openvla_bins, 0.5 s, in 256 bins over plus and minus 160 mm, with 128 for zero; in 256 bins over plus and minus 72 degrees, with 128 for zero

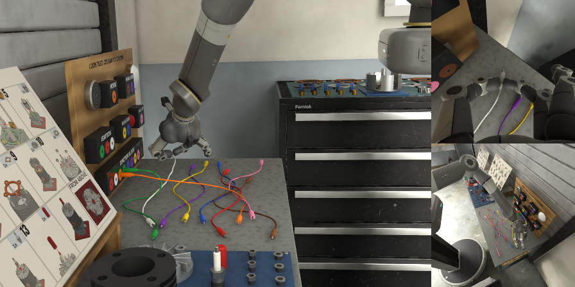R -124 31 1416, -22 58 78, 86 -27 44, 3, tips 0 -17 159, 30 104 172, 0 9 160, -30 102 173. Base. Camera 411, -3 -97 -24

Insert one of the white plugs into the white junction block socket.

139 118 115 132 137 123 0 128 130 127 128 123 130 128 126 126 128 125 129 128 128 128
